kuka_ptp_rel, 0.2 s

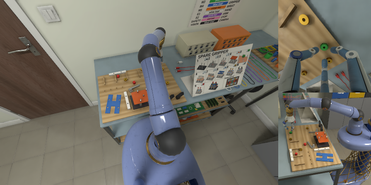R joints -2 64 -43 58 40 71 35, 645 -177 72, 0 0 -100, 34 -94 0, 37, tips 0 -26 147, 23 13 147, -23 13 146. Torso joints 517. Base. Head -15 57. Camera 7 132 728, 52 -14 -84, -27 -96 0

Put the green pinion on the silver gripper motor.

PTP_REL {A1 0.05, A2 0.20, A3 0.09, A4 -0.02, A5 0.06, A6 -0.19, A7 -0.02}
GRIP(36.6)
